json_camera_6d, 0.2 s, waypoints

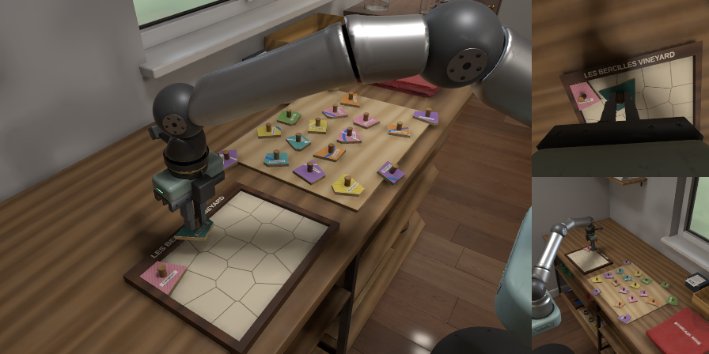R -126 75 705, -3 76 65, 68 -47 57, 13. Camera 555, -4 -80 -60
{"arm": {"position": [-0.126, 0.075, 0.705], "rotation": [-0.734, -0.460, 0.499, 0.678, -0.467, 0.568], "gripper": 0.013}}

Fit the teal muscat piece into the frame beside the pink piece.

{"arm": {"position": [-0.150, 0.093, 0.697], "rotation": [-0.668, -0.502, 0.550, 0.744, -0.422, 0.519], "gripper": 0.000}}
